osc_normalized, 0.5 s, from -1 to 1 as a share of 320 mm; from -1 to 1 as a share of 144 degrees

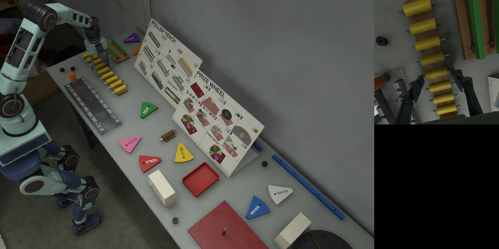R 522 221 52, 0 0 -100, 100 1 0, 76. Base. Camera 98 -1052 1223, 38 46 -80, 78 -62 1

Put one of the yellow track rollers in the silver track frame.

[-0.003, 0.001, -0.019, 0.000, 0.000, -0.003, 0.17, 0.000, 0.000, 0.000]
